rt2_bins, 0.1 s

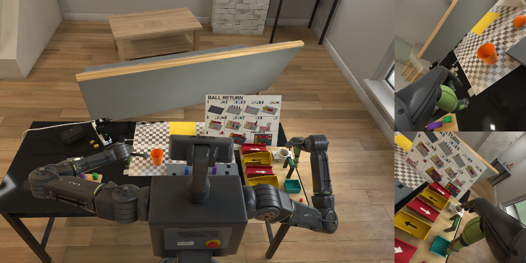R 403 -473 222, -2 0 -100, 100 1 -2, 96, tips 15 -12 123, 21 106 124, 4 106 125, -13 107 122, -28 104 102. L 437 296 129, 0 11 -99, -100 3 0, 19, tips 15 -23 125, 15 -71 126, 6 -43 74, -10 -40 66, -21 -39 60. Base. Camera -448 56 1247, 70 -6 -71, -4 -100 5

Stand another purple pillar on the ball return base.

0 128 128 128 128 128 128 0 128 128 128 128 128 128 128 128 128 128 128 128 128 128 128 127 150 129 128 128 128 205 128 128 128 128 128 128 128 128 128 128 128 128 128 128 128 128 128 128
